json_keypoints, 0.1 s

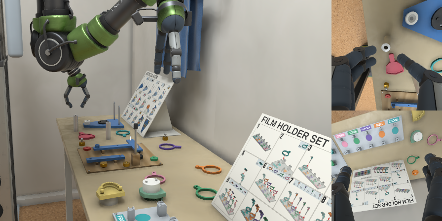R 301 -470 392, 0 1 -100, 14 99 1, 126, tips 0 -75 146, 12 74 147, -12 74 147. L 208 503 126, -5 0 -100, 100 -8 -5, 37, tips 0 28 146, 12 -26 146, -12 -26 146. Base. Camera 12 -1219 481, 35 91 -22, 94 -35 3
{"right": {"points": [301.5, -470.8, 512.4, 290.6, -542.3, 392.0, 311.3, -397.7, 392.8], "thumb": [0.0, -74.9, 145.6], "index": [11.5, 73.7, 146.7], "middle": [-11.5, 73.7, 146.7]}, "left": {"points": [214.1, 502.6, 246.2, 235.9, 500.4, 124.8, 179.3, 505.2, 127.9], "thumb": [0.0, 27.7, 145.6], "index": [11.5, -26.4, 146.2], "middle": [-11.5, -26.2, 146.3]}, "base": [0.0, 0.0, 0.000]}

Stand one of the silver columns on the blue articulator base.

{"right": {"points": [301.3, -470.9, 512.4, 290.4, -542.5, 392.0, 311.0, -397.9, 392.7], "thumb": [0.0, -74.8, 145.6], "index": [11.5, 73.6, 146.8], "middle": [-11.5, 73.6, 146.8]}, "left": {"points": [214.5, 501.7, 236.9, 236.2, 499.6, 115.5, 179.6, 504.3, 118.6], "thumb": [0.0, 27.3, 145.0], "index": [11.5, -26.8, 146.2], "middle": [-11.5, -26.6, 146.3]}, "base": [0.1, 0.0, 0.000]}
